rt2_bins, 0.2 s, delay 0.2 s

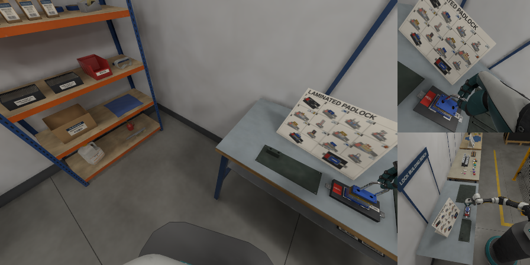R 482 -588 157, 3 0 -100, 92 -38 3, 5, tips 15 36 124, 23 56 125, 6 56 125, -10 43 56, -22 42 51. Base. Camera 69 15 691, 66 19 -73, 26 -96 0

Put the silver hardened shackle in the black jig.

0 128 128 124 128 128 128 255 128 128 128 128 128 128 128 128 128 128 128 128 128 128 128 128 128 128
